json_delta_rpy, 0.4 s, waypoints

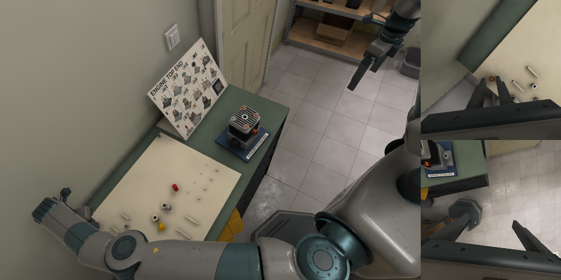R 353 -400 328, 0 0 -100, 0 -100 0, 128. L 646 721 34, 0 0 -100, -33 -95 0, 30. Base. Camera 168 412 988, 44 -27 -86, -62 -78 -6

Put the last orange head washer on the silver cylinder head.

{"right": {"position": {"x": 0.4, "y": 0.1, "z": 0.0}, "rotation": {"roll": 0.1, "pitch": 0.1, "yaw": 0.0}}, "left": {"position": {"x": 0.4, "y": 0.0, "z": -15.5}}, "base": {"forward": 0.1, "left": 0.2, "turn_left": 0.0}}
